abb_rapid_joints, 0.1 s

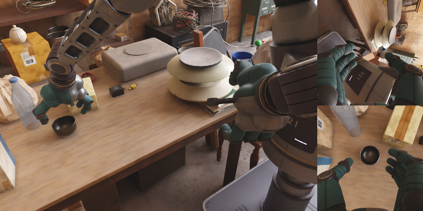R joints -12 77 -66 81 33 25 135, 761 -640 140, 9 -51 -85, -98 -17 0, 126, tips 0 -79 232, 37 76 235, 0 76 235, -37 76 235. L joints 33 46 43 131 -5 34 76, 357 -91 320, -38 -67 -64, -31 -56 77, 109, tips 0 70 232, 37 -67 234, 0 -68 234, -37 -68 234. Torso joints 165. Camera 847 293 749, -41 -70 -58, -84 54 -5
T_ROB_R: MoveAbsJ [-11.6,76.7,-66.5,80.7,33.3,25.2,134.7], vmax, fine, tool0;
T_ROB_R: g_MoveTo 126.4;
T_ROB_R: Set_thumb [0.0,-79.0,232.4];
T_ROB_R: Set_index [36.8,75.6,234.7];
T_ROB_R: Set_middle [0.0,75.7,234.7];
T_ROB_R: Set_ring [-36.8,75.7,234.6];
T_ROB_L: MoveAbsJ [32.8,46.2,43.4,131.2,-5.5,33.9,76.3], vmax, fine, tool0;
T_ROB_L: g_MoveTo 109.2;
T_ROB_L: Set_thumb [0.0,69.8,231.6];
T_ROB_L: Set_index [36.8,-67.4,234.4];
T_ROB_L: Set_middle [0.0,-67.7,234.5];
T_ROB_L: Set_ring [-36.8,-67.5,234.4];
Set_torso [164.7];

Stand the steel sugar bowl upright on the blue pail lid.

T_ROB_R: MoveAbsJ [-9.6,78.0,-65.8,78.9,33.7,24.6,134.7], vmax, fine, tool0;
T_ROB_R: g_MoveTo 125.9;
T_ROB_R: Set_thumb [0.0,-77.7,232.4];
T_ROB_R: Set_index [36.9,76.3,234.8];
T_ROB_R: Set_middle [0.0,76.1,234.7];
T_ROB_R: Set_ring [-36.9,76.1,234.5];
T_ROB_L: g_MoveTo 109.9;
T_ROB_L: Set_thumb [0.0,70.3,231.6];
